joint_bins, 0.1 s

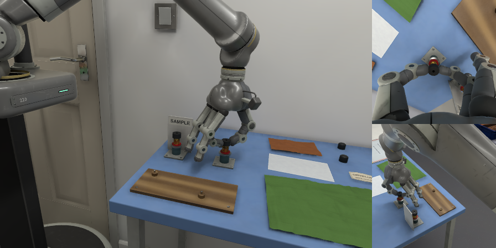R joints -46 50 -44 91 23 65 107, 638 167 56, 0 0 -100, -72 -69 0, 19, tips 0 -23 158, 30 95 176, 0 19 160, -30 94 177. Torso joints 724. Camera 745 -451 326, -32 89 -33, 93 35 4

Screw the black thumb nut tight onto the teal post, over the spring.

129 127 130 128 126 128 122 33 128 126 129 128 128 128 128 130 129 128 128 128 128
